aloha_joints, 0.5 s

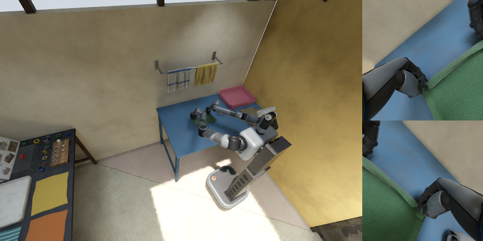R joints 54 14 -43 51 32 -61 33, 730 -82 36, -15 -1 -99, 98 10 -15, 0, tips 18 40 123, 24 56 124, 6 56 125, -13 49 121. L joints 64 34 -77 62 56 -50 51, 727 129 38, -14 0 -99, -99 4 14, 0, tips 17 -40 123, 24 -57 124, 6 -56 124, -13 -51 121. Torso joints 679. Base. Camera -288 944 1469, 56 -34 -75, -48 -88 5
[1.123, 0.586, -1.342, 1.088, 0.973, -0.881, 0.891, 0.00, 0.017, -0.040, 0.123, 0.024, -0.057, 0.124, 0.006, -0.056, 0.124, -0.013, -0.051, 0.121, 0.939, 0.250, -0.753, 0.883, 0.556, -1.066, 0.576, 0.00, 0.018, 0.040, 0.123, 0.024, 0.056, 0.124, 0.006, 0.056, 0.125, -0.013, 0.049, 0.121, 0.679, 0.000, 0.000, 0.000]

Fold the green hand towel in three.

[1.136, 0.563, -1.362, 1.042, 1.005, -0.869, 0.870, 0.00, 0.023, -0.078, 0.102, 0.022, -0.034, 0.113, 0.006, -0.046, 0.119, -0.013, -0.051, 0.121, 0.957, 0.234, -0.758, 0.834, 0.568, -1.051, 0.562, 0.00, 0.023, 0.077, 0.102, 0.022, 0.035, 0.114, 0.006, 0.042, 0.118, -0.013, 0.049, 0.121, 0.679, 0.000, 0.000, 0.000]
